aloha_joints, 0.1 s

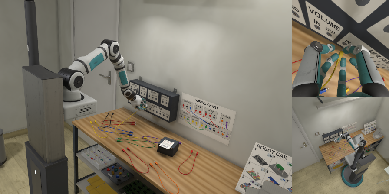R joints -15 59 94 38 -22 85, 765 127 931, 71 -5 -70, -28 -94 -22, 40, tips 0 -36 146, 25 -8 147, 21 30 146, 1 11 144, -7 -11 146. Torso joints 837. Base. Camera -531 -1158 1688, 67 66 -34, 72 -69 9
[-0.256, 1.034, 1.638, 0.656, -0.378, 1.489, 0.25, 0.000, -0.036, 0.146, 0.025, -0.008, 0.147, 0.021, 0.030, 0.146, 0.001, 0.011, 0.144, -0.007, -0.011, 0.146, 0.837, 0.000, 0.000, 0.000]

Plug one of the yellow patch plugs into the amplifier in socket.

[-0.253, 1.040, 1.610, 0.706, -0.353, 1.443, 0.16, 0.000, -0.037, 0.146, 0.025, -0.008, 0.147, 0.021, 0.030, 0.146, -0.002, -0.001, 0.139, -0.001, 0.002, 0.140, 0.837, 0.000, 0.000, 0.000]
